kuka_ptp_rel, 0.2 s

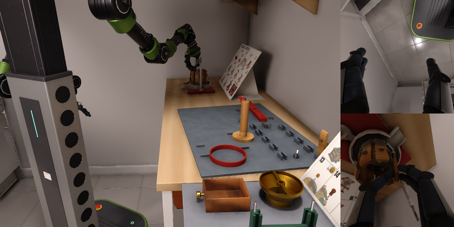R joints -3 48 62 -26 -95 -84, 790 -205 1024, 32 25 -92, 1 96 27, 3, tips 0 -11 145, 12 9 146, -12 9 147. L joints 0 -43 129 0 -108 0, 191 221 796, 30 0 -95, -95 0 -30, 126, tips 0 75 145, 12 -74 147, -12 -74 147. Torso joints 651. Base. Camera -684 -927 1339, 80 49 -36, 51 -86 -4

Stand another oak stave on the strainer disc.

R: PTP_REL {A1 0.32, A2 0.72, A3 -1.82, A4 0.60, A5 1.02, A6 0.32}
R: GRIP(0.0)
